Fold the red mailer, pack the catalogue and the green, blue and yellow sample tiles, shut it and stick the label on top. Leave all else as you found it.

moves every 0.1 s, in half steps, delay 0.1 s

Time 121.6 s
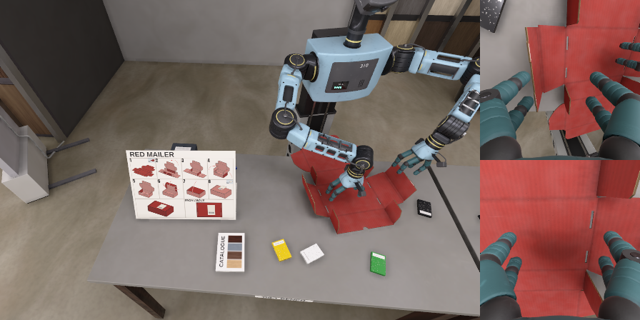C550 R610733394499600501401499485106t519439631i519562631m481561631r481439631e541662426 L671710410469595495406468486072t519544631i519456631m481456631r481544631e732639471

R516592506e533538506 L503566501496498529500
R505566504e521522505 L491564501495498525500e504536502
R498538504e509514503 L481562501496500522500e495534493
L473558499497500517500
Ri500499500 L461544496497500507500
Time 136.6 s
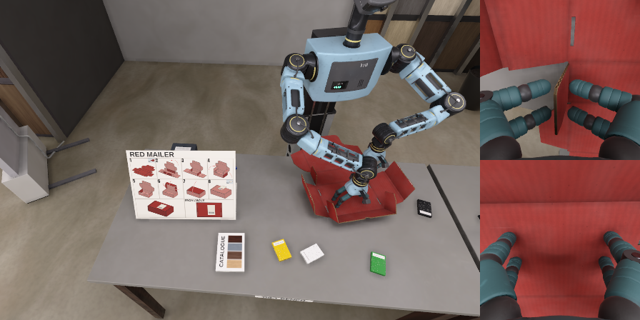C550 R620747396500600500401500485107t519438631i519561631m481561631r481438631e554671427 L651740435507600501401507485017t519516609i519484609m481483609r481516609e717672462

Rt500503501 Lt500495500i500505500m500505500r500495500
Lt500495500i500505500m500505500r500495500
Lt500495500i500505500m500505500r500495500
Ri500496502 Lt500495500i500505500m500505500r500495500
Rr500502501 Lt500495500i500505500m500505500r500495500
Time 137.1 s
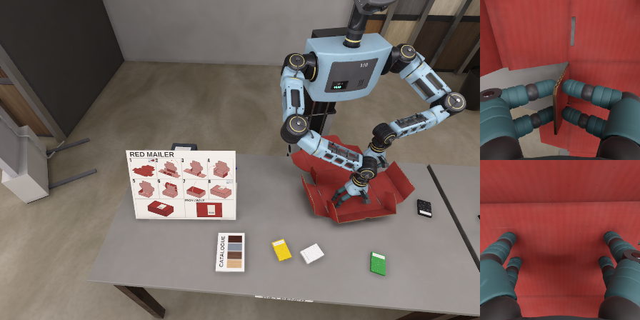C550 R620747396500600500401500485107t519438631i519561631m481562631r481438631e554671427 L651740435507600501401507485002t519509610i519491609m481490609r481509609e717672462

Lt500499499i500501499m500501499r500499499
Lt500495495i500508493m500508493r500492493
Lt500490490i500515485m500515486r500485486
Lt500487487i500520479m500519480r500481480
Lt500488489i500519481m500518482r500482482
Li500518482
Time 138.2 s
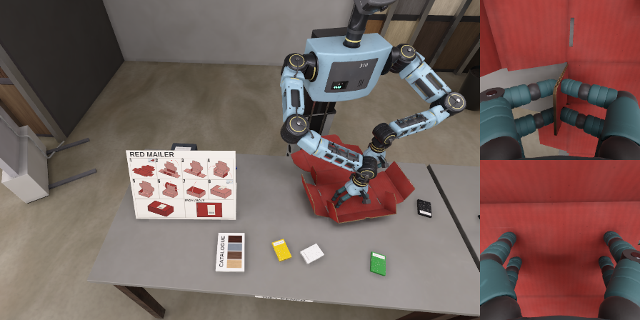C550 R620747396500600500401500485107t519438631i519561631m481562631r481438631e554671427 L650740435506600500401506485002t519508614i519490611m481493609r481506608e717672462

Lt500507508i500486505
Lt500510508i500489504
Lt500513508i500492504
Lt500512507i500495504
hold
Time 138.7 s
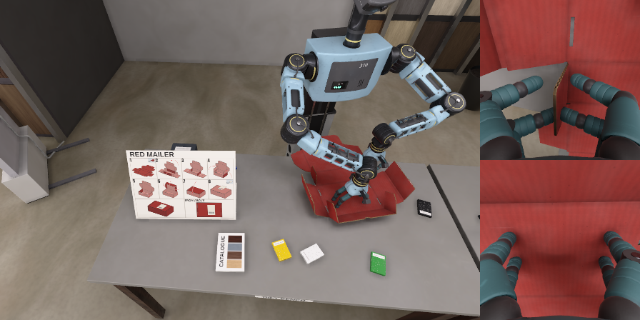C550 R620747396500600500401500485107t519438631i519561631m481562631r481438631e554671427 L650740435506600501401506485033t519522627i519473619m481493609r481506608e717672462

hold
hold
Ri500496501m500495501 L502494492
L502486482
L504480471
Rt499502500 L503480462
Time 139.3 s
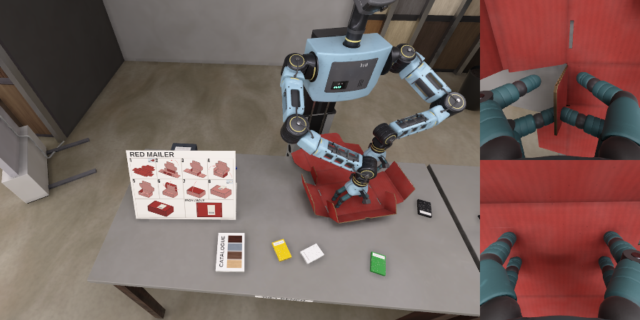C550 R620747396500600500401500485107t519438631i519561631m481561631r481438631e554671427 L651739433506600501401506485041t519527630i519471621m481493609r481506608e717672462

L504480453
L504482446
Ri500496502 L505486436
Rt500502501m500496502r500504501 L502492433
L504504432
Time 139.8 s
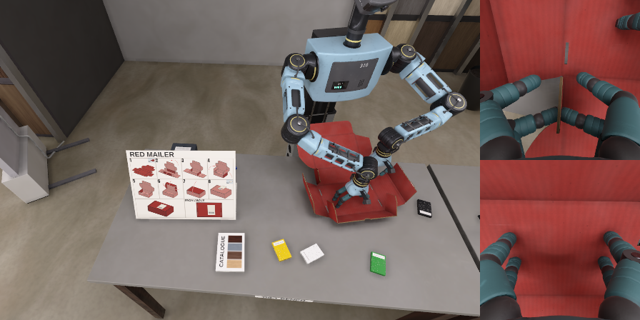C550 R621747396500600500401500486106t518439631i519561631m481561631r481437631e554671427 L652736424507600501401507486041t519527630i519471621m481494608r481506608e715670459

R496516505503498501500m500497502 L504514432
R497516502514498503500i500496501 L506524435
R497514499527500503500r500504501 L506532442
R497512499538500506500t499501501 L507532454e479502488
R498504497541500506500r500502500 L506530467
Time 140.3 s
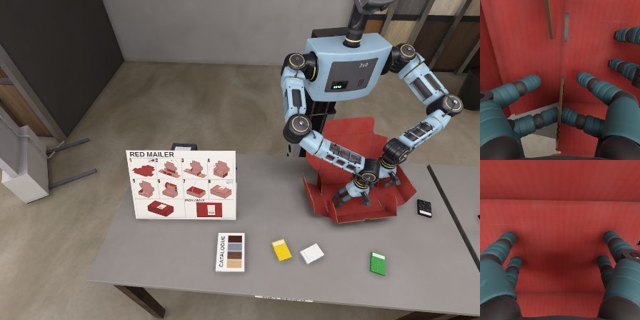C550 R621747395499600507401500485106t519438631i519561631m481559632r481440631e556671427 L652739411507600502401507486041t519527630i519471621m481493607r481505607e710671455

R499472496532498505500m500502499r500499500
R497434492519498499500i500497501r500498500e509470489
R487400485506500484500i500499500m500503498e451458485 L501506497
R469384480497504468500t500500499i500502499m500502499
R451388478494506449500t501499499i500503499
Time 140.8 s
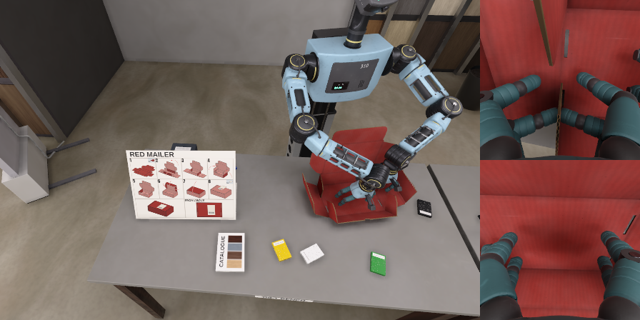C550 R620736393501597523401505485102t518440632i519558632m481560631r481439632e560667426 L653742407506600502401507486041t519527630i519471621m481493607r481505607e708671454

R441396475492508440500
R452426480494506453500
R472460488496504473500
R493486497
R503496501501500497500
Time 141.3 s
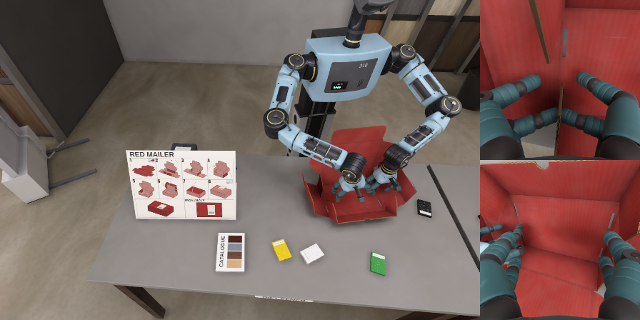C550 R612719389532593518407534488106t519439631i519561631m481561631r481439632e536664428 L653742408507600501401507486041t519527630i519471621m481493607r481505607e708671454

hold
hold
R498500501
R495500493499502491500t500512500i500488500m500488500r500511499
R489496481497504478500
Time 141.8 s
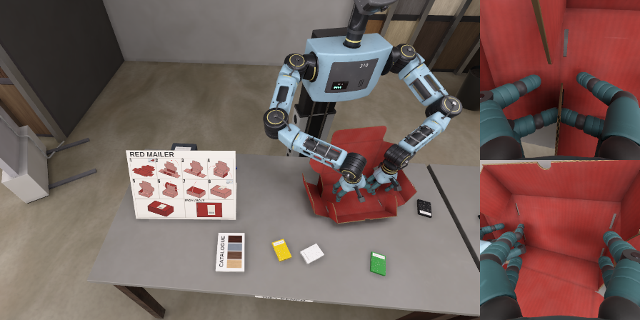C550 R612719389532593518407535488105t519439631i519561631m481561631r481439632e536664428 L653742408507600501401507486041t519527630i519471621m481493607r481505607e708671454

R483494468495506465500t500512500i500489500m500489500r500510500
R478492461494508456500t500511495i500489497m500490497r500511497
R478492457493510454500t500512488i500489491m500489491r500512491
R478492457493510454500t500516484i500487486m500487487r500513487
R482502466492510460500t500508495i500489494m500488494r500512494
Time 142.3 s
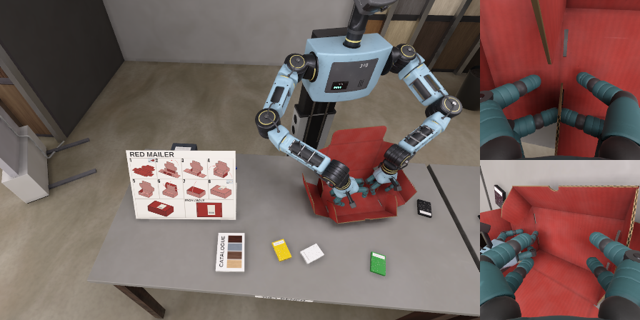C550 R609717381557581513419558491064t519461623i519541627m481542627r481458627e529668432 L653742408507600501401507486041t519527630i519471621m481493607r481505607e708671454

R485516481494508470500t499508499i500483496m500482496r500518496
R490530500495504482500t499503496i500495494m500495494r500505494
R494538512499502491500i500500494m500500494r500500494e492514513
R497536524i500503494m500503494r500497494
R498526533t500503498i500496498m500496498r500504498
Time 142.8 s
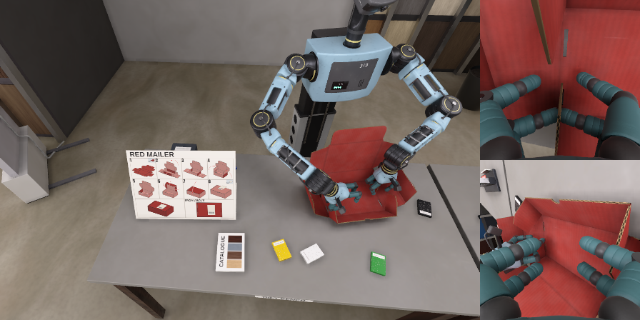C550 R607722379570571508430571492043t518471615i519530617m481530617r481470617e525673437 L653742408507600501401507486041t519527630i519471621m481493607r481505607e708671454

R496516544t500511494i500484493m500484493r500516493
R496512554t500499500i500502499m500500498r500500498
R495514557
R495514559i500513503m500508501r500492501
R496522558i500511503r500496501
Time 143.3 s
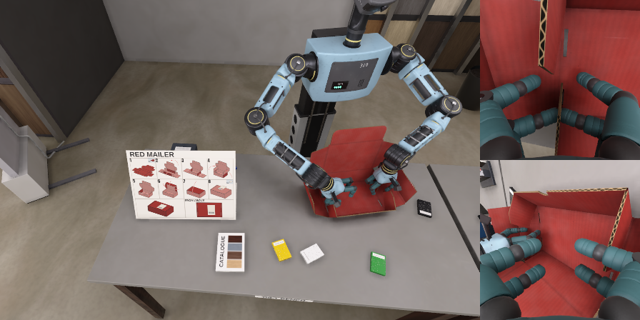C550 R606724388570571507430571492036t519472613i519524612m481527613r481473613e520673442 L653742408507600501401507486041t519527630i519471621m481493607r481505607e708671454

R499528554i500511503
R503528544i500510503
R512526531
R514520517i500509503
Ri500510503
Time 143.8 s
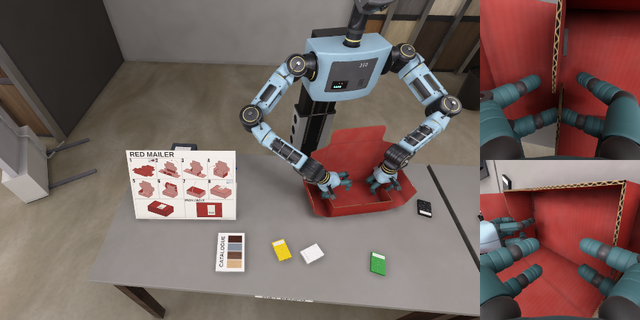C550 R606728397570571507429570492042t519470614i519528613m481529614r481470614e515674446 L653741408507600501401507486041t519527630i519471621m481493607r481505607e708671454

hold
Ri500510503
hold
Ri500511504m500502501
Lt500502501i500496502m500514488r500487488
Ri500511504 Lt500501501i500499501m500505497r500495497
Rm500502501 Li500500502m500498500r500502500
Lt500502501i500499506m500496500r500504500
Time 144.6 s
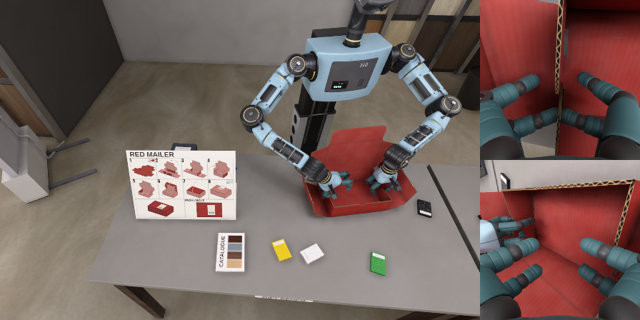C550 R607729398569572507428569491043t519470614i519529613m481530614r481470614e515674446 L653742408507600501401507486044t519529631i519469622m481493607r481506607e707671454

Ri500511504 Li500498507m500496500r500504500
Lt500499500i500501499
Lt500498494i500504491m500496500r500504500
Lt500502489i500501490m500486502r500515502
Lt500504488i500497494m500478510r500524511
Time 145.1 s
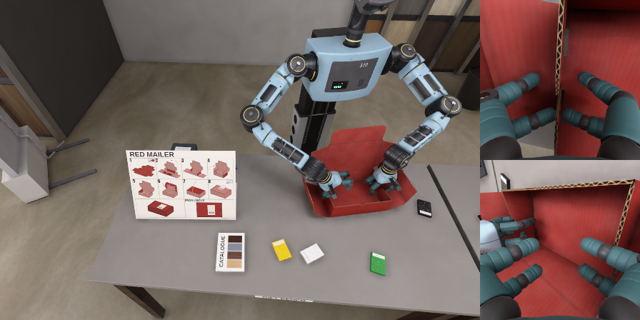C550 R607728397569572507428569491043t519470614i519530614m481530614r481470614e515674446 L653742408507600501401507485043t519529630i519470624m481488608r481511607e708671454

Li500495497m500480509r500521510
Lt500504496i500496499m500487507
hold
Li500498500
hold
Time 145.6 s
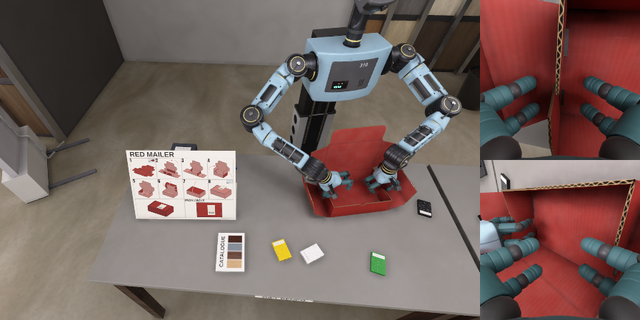C550 R607728397569572507428569491043t519470614i519530614m481530614r481470614e515674446 L653742408507600501401507485052t519534618i519466618m481466618r481534617e708671454

Lt500501500
Rm500501500
R502512503 L500494500
L500456500
L502412499499500503500
L508380494499502516500
L520374491498504533500
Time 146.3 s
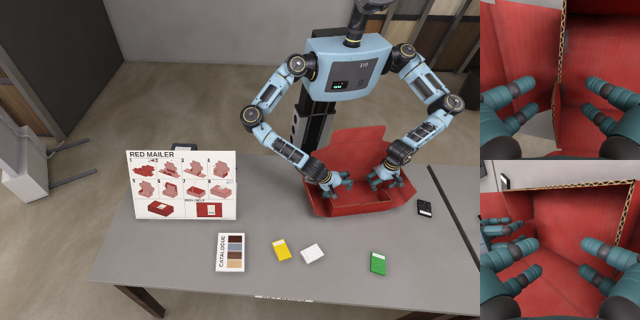C550 R607728397569572507428569491043t519470614i519530614m481530614r481470614e515674446 L653734408506600500401506485054t519535618i519465618m481465618r481534617e709669454

L543386488495506549500
L565406489494506555500
L591442495494504548500e591480586
L613476502494502538500
Ri500510503 L625502509496500529500
